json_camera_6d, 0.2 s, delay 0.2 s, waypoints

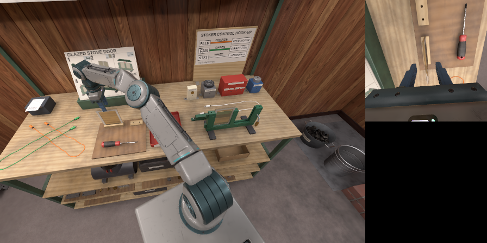R -436 -86 841, 1 64 77, 15 76 -63, 42. Base. Head -28 50. Camera 777, 0 -64 -77
{"arm": {"position": [-0.436, -0.086, 0.841], "rotation": [0.988, -0.124, 0.089, 0.152, 0.761, -0.631], "gripper": 0.042}, "base": [0.000, 0.000, 0.000], "head": [-0.489, 0.872]}

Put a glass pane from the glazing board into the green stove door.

{"arm": {"position": [-0.438, -0.083, 0.845], "rotation": [0.989, -0.122, 0.088, 0.150, 0.764, -0.627], "gripper": 0.038}, "base": [0.000, 0.000, 0.000], "head": [-0.489, 0.872]}
